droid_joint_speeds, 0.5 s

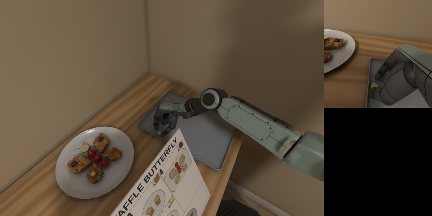R joints -8 -1 86 29 -50 -4, 544 188 34, -7 45 -89, 99 15 -1, 10, tips 19 35 149, 21 77 150, 8 53 89, -13 48 80. Torso joints 839. Base. Camera 217 390 593, 57 -36 -74, -52 -85 2

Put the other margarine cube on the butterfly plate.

[0.00, 0.01, -0.06, 0.02, 0.04, -0.03, 0.94, 0.000, 0.007, 0.000, 0.000, -0.008, 0.000, 0.000, 0.000, 0.000, 0.000, 0.000, 0.000, 0.000, 0.000, 0.000, 0.000]
